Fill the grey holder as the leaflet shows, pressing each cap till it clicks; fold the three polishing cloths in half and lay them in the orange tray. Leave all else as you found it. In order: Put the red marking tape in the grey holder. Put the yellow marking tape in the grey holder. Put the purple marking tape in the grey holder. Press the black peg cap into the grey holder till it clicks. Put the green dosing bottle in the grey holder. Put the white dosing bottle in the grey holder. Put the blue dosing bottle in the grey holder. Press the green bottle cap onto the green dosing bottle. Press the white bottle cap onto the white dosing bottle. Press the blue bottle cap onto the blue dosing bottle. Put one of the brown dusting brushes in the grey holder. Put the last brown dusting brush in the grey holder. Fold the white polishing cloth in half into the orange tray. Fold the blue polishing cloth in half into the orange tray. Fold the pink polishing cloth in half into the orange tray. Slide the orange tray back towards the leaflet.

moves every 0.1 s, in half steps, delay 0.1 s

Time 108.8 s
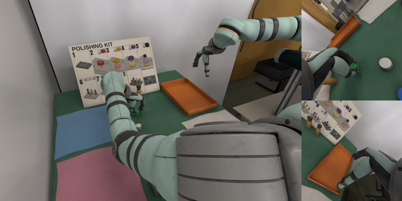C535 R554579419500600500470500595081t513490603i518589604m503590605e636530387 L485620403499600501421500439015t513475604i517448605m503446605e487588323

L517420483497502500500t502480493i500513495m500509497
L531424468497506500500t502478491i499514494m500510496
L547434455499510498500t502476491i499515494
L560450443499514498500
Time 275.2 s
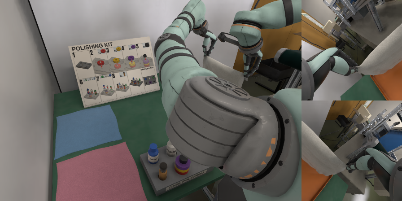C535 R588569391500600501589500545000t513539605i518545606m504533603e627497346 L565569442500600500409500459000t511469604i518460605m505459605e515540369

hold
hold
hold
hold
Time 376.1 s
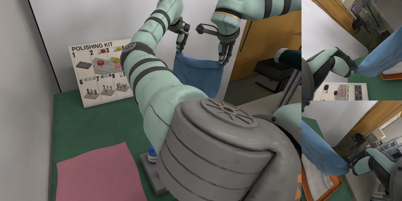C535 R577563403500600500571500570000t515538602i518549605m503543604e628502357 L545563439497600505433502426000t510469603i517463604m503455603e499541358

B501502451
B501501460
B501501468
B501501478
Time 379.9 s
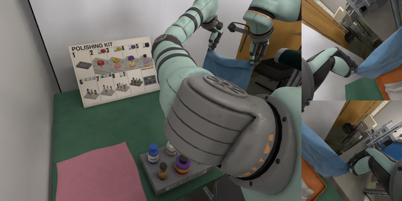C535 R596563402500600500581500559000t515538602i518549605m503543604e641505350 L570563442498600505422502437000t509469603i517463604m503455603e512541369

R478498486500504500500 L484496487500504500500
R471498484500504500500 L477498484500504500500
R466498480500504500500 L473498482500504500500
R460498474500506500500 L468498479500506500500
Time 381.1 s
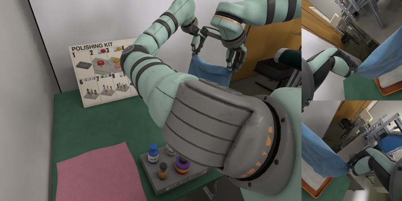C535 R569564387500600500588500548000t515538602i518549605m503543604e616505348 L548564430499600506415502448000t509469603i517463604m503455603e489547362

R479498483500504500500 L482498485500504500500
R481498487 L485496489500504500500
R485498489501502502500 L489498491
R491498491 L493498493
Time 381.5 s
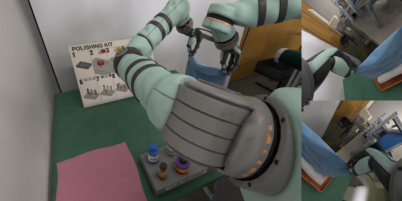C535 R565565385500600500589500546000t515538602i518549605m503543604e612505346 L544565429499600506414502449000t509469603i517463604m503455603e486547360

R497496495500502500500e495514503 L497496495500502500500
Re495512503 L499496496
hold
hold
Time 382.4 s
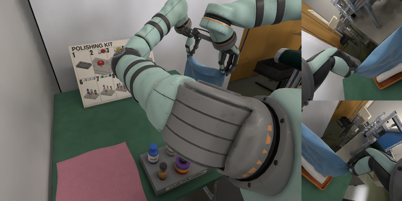C535 R564565384500600500589500545000t515538602i518549605m503543604e611507347 L544565428499600506413502450000t509469603i517463604m503455603e485547360

L503496498
hold
hold
hold
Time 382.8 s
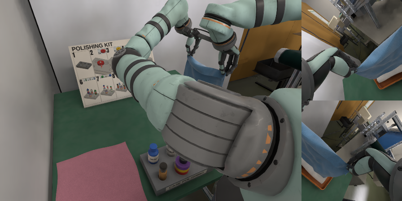C535 R564565384500600500589500545000t515538602i518549605m503543604e611507347 L544564428499600506413502450000t509469603i517463604m503455603e485547360

hold
hold
hold
hold
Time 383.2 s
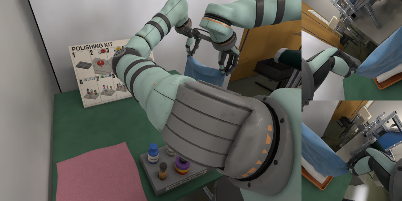C535 R564565384500600500589500545000t515538602i518549605m503543604e611507347 L544564428499600506413502450000t509469603i517463604m503455603e485547360

hold
hold
hold
R503500498 L502500496
R502502496 L504504495
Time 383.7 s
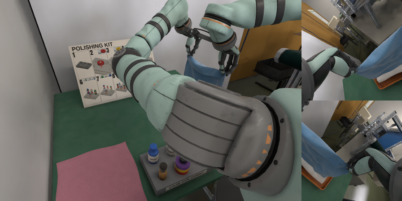C535 R564565385500600500589500545000t515538602i518549605m503543604e611507347 L544565428499600506413502450000t509469603i517463604m503455603e485548360

R504508495 L504508495
R505512494 L504512495
R505518494 L505516497
R509524496 L508522497
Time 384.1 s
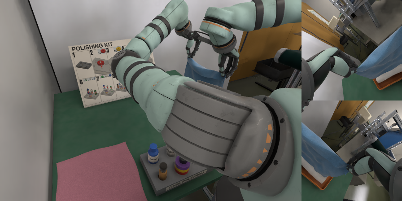C535 R564568384500600500589500545000t515538602i518549605m503543604e612508348 L545568428499600506413502450000t509469603i517463604m503455603e485550360

R514528500 L514526500
R517528503 L518528502
R521528505 L521530505
R525528507 L522528507
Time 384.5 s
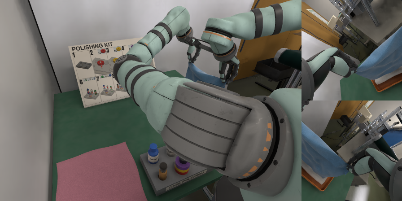C535 R568575385500600500589500545000t515538602i518549605m503543604e615512350 L548575429499600505413502450000t509469603i517463604m503455603e487553360

R525526507 L525526507
R525526507 L525526507
R526526509 L525524507
R526526506 L525524507
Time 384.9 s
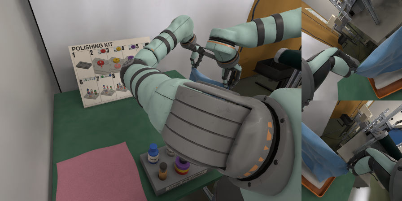C535 R572581387500600500589500545000t515538602i518549605m503543604e619516353 L552581431499600505413502450000t509469603i517463604m503455603e492557362

R526524506 L527524508
R527524508 L527524508
R526526509 L527524508
R526526509e519526509 L525524507
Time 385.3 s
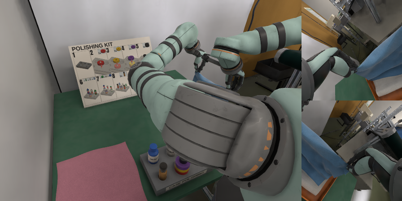C535 R578587389500600500589500546000t515538602i518549605m503543604e623520354 L558587433499600505413502450000t509469603i517463604m503455603e497559363

R525522507e520524508 L523522506
R523522506e519522506 L522522507
R521520505 L521518505
R519516506 L518516505
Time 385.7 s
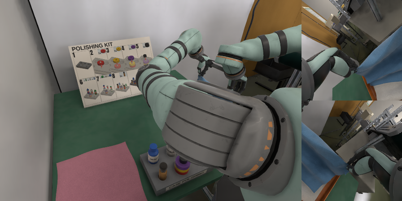C535 R583594392500600500589500545000t515538602i518549605m503543604e627524356 L563594436499600505413502450000t509469603i517463604m503455603e502561364

R516514506 L517514503
R514512502 L514510502
R511508502 L511508502
R510506500 L508506501
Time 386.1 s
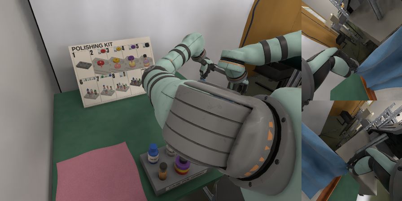C535 R586597393500600500589500545000t515538602i518549605m503543604e629526356 L566597437499600505413502450000t509469603i517463604m503455603e506562364

R507504500 L506502498
L505500497
R503498498
hold
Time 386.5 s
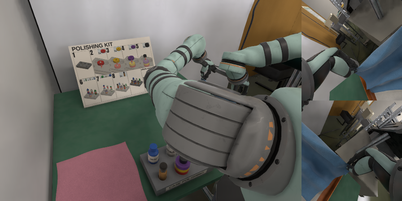C535 R587598393500600500589500545000t515538602i518549605m503543604e630527357 L567598437499600505413502450000t509469603i517463604m503455603e507562364

hold
hold
hold
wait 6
R500494497 L500494497
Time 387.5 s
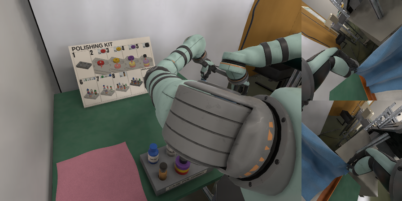C535 R587598393500600500589500545000t515538602i518549605m503543604e630527357 L567598437499600506413502450000t509469603i517463604m503455603e507562364

R498492497 L498490497
R494488495 L493486493
R490482492 L491482491
R489476491 L488476489
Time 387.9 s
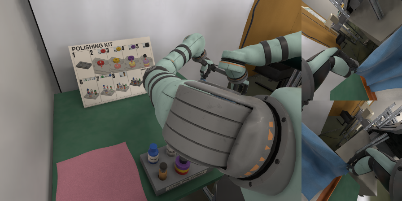C535 R585595393500600500589500545000t515538602i518549605m503543604e629525356 L565595437499600506413502450000t509469603i517463604m503455603e505562364

R486472490 L482472488
R482468488 L479468488
R479464488 L476464487
R478462486 L475462486
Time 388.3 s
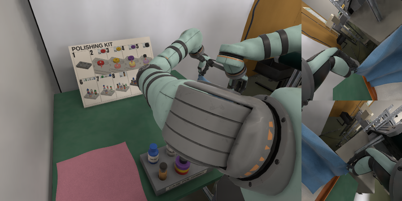C535 R581589391500600500589500545000t515538602i518549605m503543604e626521355 L560589434499600506413502450000t509469603i517463604m503455603e499560363

R476462487 L477460484
R478462486 L476460487
R479462488 L476460487
R479462488 L475462486
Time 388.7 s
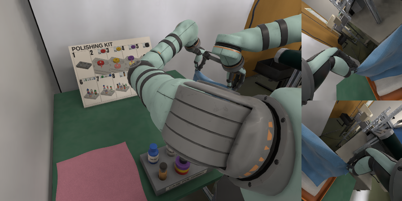C535 R575581388500600500589500545000t515538602i518549605m503543604e621516353 L554581432499600506413502450000t509469603i517463604m503455603e494556362

R479462488 L475462486
R479462488 L475460486
R481462487e480488492 L475462486
R482464488e484490492 L478464486
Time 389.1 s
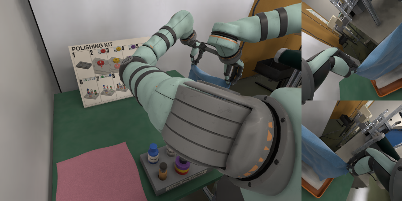C535 R571574386500600500589500545000t515538602i518549605m503543604e617511351 L549574429499600506413502450000t509469603i517463604m503455603e488553361

R483468490 L479468488
R486472490 L481472487
R486472490 L482472488
R489478491 L482482488
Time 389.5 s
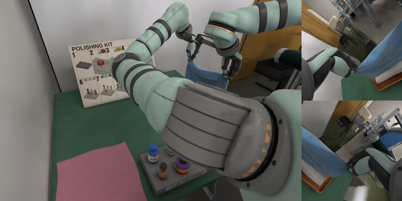C535 R567568384500600500589500545000t515538602i518549605m503543604e614508348 L544568427499600506413502450000t509469603i517463604m503455603e484550359

R491482491 L483488490
R493488493 L486494490
R495492496 L490498492
R498494497 L494498495
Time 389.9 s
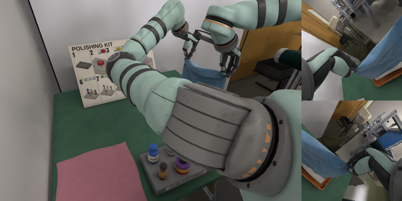C535 R564565384500600500589500545000t515538602i518549605m503543604e612506347 L540567426499600506413502450000t509469603i517463604m503455603e481550358

L497498495
R502496496
hold
hold
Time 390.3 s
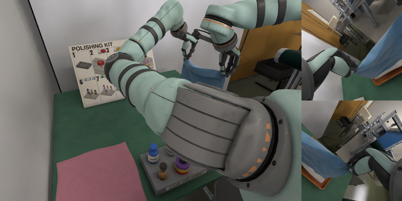C535 R564565383500600500589500545000t515538602i518549605m503543604e612506347 L540567425499600506413502450000t509469603i517463604m503455603e481550357

hold
hold
hold
hold
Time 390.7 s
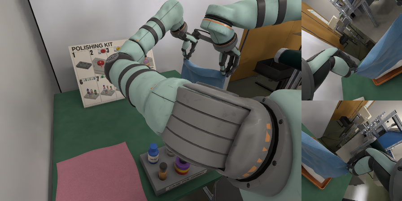C535 R564565383500600500589500545000t515538602i518549605m503543604e612506347 L540567425499600506413502450000t509469603i517463604m503455603e481550357

hold
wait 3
R502498496 L502498496
R503500498 L502500496
R504504499 L503506498
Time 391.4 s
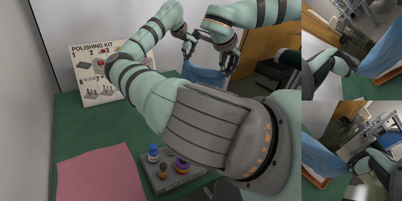C535 R564565383500600500589500545000t515538602i518549605m503543604e612506347 L540568425499600506413502450000t509469603i517463604m503455603e480550357

R504506499 L503512498
R504508499 L503516498
R506510501 L506520498
R508514501 L509526499
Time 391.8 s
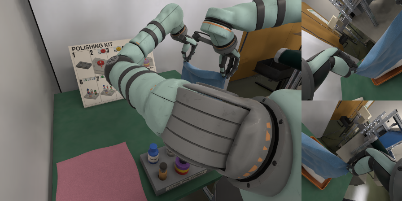C535 R565567384500600500589500545000t515538602i518549605m503543604e612508348 L540571425499600506413502450000t509469603i517463604m503455603e481552357

R511518502 L509528499
R515520504 L512528499
R518520505 L516528501
R518522505 L517528503
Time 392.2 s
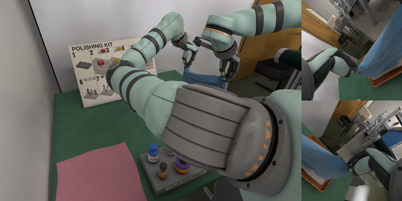C535 R567572385500600500589500545000t515538602i518549605m503543604e615511350 L542578426499600505413502450000t509469603i517463604m503455603e482556357

R519522506 L518526505
R521522505 L518524505
R521522505 L518522505
R518518505 L517518503
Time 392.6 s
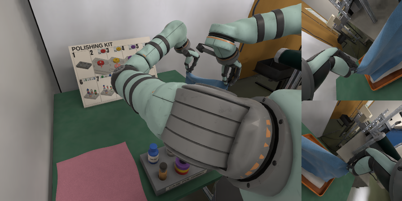C535 R572579387500600500589500545000t515538602i518549605m503543604e618514352 L546585428499600505413502450000t509469603i517463604m503455603e485560358

R517514503 L514516502
R516512501 L513512501
R514510502e510518508 L511510502
R511508502 L510508500
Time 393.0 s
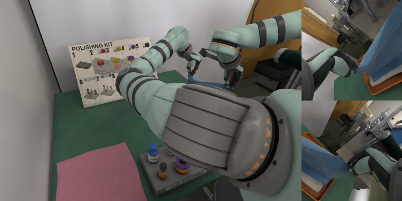C535 R575582388500600500589500545000t515538602i518549605m503543604e620516353 L549589429499600505413502450000t509469603i517463604m503455603e487561358

R508506501 L509504499
R506504498 L504502499
R504500499 L503500500
L503498498
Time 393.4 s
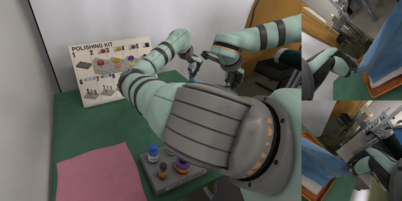C535 R576584389500600500589500545000t515538602i518549605m503543604e621518354 L550591429499600505413502450000t509469603i517463604m503455603e488562358

hold
hold
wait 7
R503498498 L503498498
R504500499 L504500499
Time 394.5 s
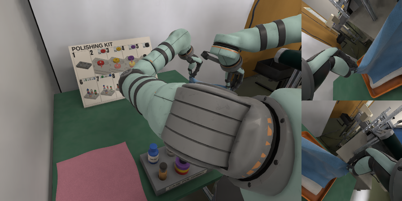C535 R576584389500600500589500545000t515538602i518549605m503543604e622518354 L550591429499600506413502450000t509469603i517463604m503455603e489562358

R507504500 L508504501
R510508500 L514508502
R514510502 L518510505
R515514504 L519514506
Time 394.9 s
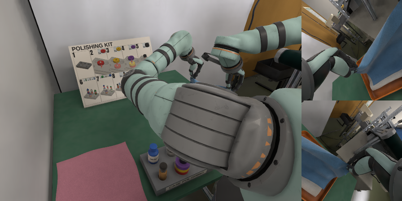C535 R578586390500600500589500545000t515538602i518549605m503543604e623519354 L553594431499600505413502450000t509469603i517463604m503455603e491563359

R518516505 L523518508
R519518506 L524520510
R520520508 L527522510
R520520508 L527522510
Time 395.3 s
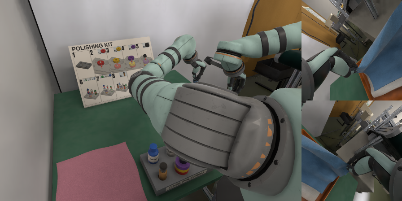C535 R581591392500600500589500545000t515538602i518549605m503543604e626522355 L557598433499600505413502450000t509469603i517463604m503455603e497565361

R519518506 L524520510
R518518505 L523518508
R518516505 L522516507
R515514504 L519514506
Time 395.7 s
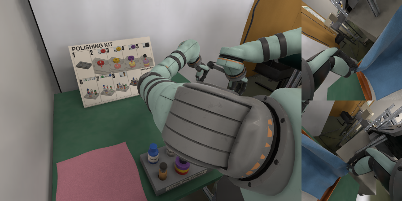C535 R585596394500600500589500545000t515538602i518549605m503543604e628525356 L563604436499600505413502450000t509469603i517463604m503455603e503566362

R514512502 L518512505
R511508502 L514510502
R508506501 L511506502
R507504500 L508504501
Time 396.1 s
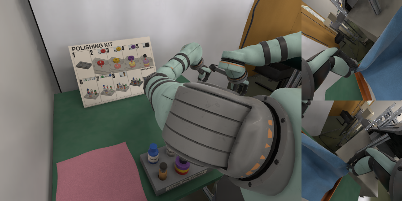C535 R587598395500600500589500545000t515538602i518549605m503543604e630527357 L565607437499600505413502450000t509469603i517463604m503455603e507567363

R506502501 L507502500
R504500499
L503496498
hold
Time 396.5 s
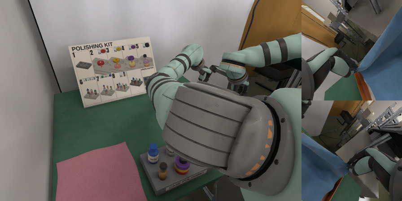C535 R588599395500600500589500545000t515538602i518549605m503543604e630527357 L566607438499600505413502450000t509469603i517463604m503455603e508567363

L500496497
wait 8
R500498497 L499496496
R498498497
R494500495 L494498495
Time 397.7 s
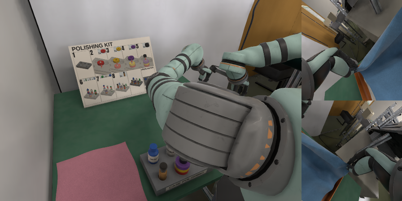C535 R587599395500600500589500545000t515538602i518549605m503543604e630527357 L566607438499600506413502450000t509469603i517463604m503455603e508567363

R490502492 L491498494
R486502490 L490496492
R482504488 L486496490
R478506486 L482498488
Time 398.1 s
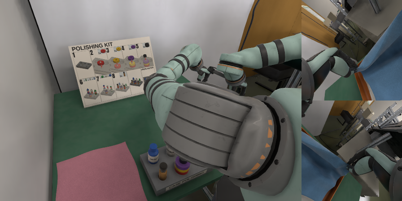C535 R585600394500600500589500545000t515538602i518549605m503543604e627528356 L564607437499600506413502450000t509469603i517463604m503455603e505568362

R475508486 L482498488
R475508486 L479498488
R475508486 L479498488
R474510487e478522496 L482498488
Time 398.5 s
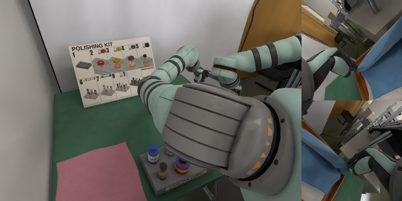C535 R578603391500600500589500545000t515538602i518549605m503543604e621530356 L558608435499600506413502450000t509469603i517463604m503455603e500569360

R475512486 L479500488
R475512486 L481502487
R475512486 L482504488
R479512488 L483504490
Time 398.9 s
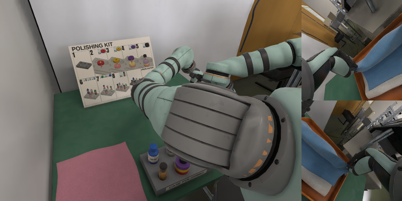C535 R573606389500600500589500545000t515538602i518549605m503543604e616534354 L554609433499600506413502450000t509469603i517463604m503455603e495570358

R482512488 L484502492
R485512489 L487502492
R489512491 L490502492
R490510492 L493502493
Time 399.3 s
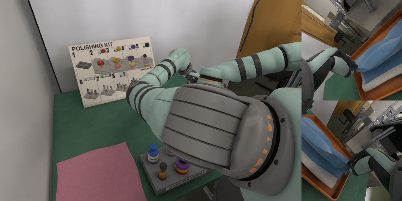C535 R568609386500600500589500545000t515538602i518549605m503543604e612537353 L551610431499600506413502450000t509469603i517463604m503455603e493571356

R491508494 L495502493
R494506495 L495500493
R497504495 L497500495
R499502496 L498500497
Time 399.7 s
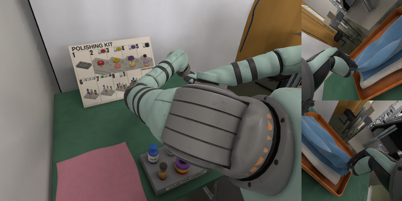C535 R566611386500600500589500545000t515538602i518549605m503543604e610539353 L549611431499600506413502450000t509469603i517463604m503455603e492572356

R499500496 L499498496
hold
hold
hold
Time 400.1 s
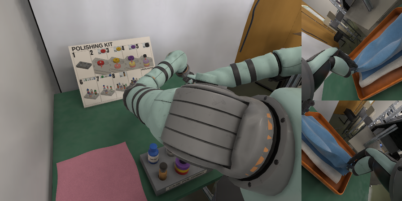C535 R566612385500600500589500545000t515538602i518549605m503543604e609539352 L549612430499600506413502450000t509469603i517463604m503455603e491572355

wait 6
R502498499
R502500499 L502498499
R502504496 L502502499
R503506498 L503504498
R503508498 L503506498
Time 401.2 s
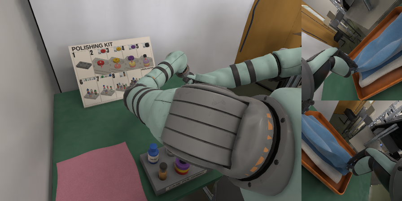C535 R566613385500600500589500545000t515538602i518549605m503543604e609540352 L549613430499600505413502450000t509469603i517463604m503455603e492572355

R504510499 L506508498
R507512500 L509510499
R511512502 L511510502
R514510502 L512508504
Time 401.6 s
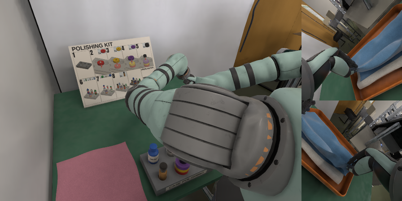C535 R567617386500600500589500545000t515538602i518549605m503543604e610542352 L550616431499600505413502450000t509469603i517463604m503455603e494574356

R514508502 L515506504
R511506502 L517504503
R511504502 L513502501
R511504502 L510502500
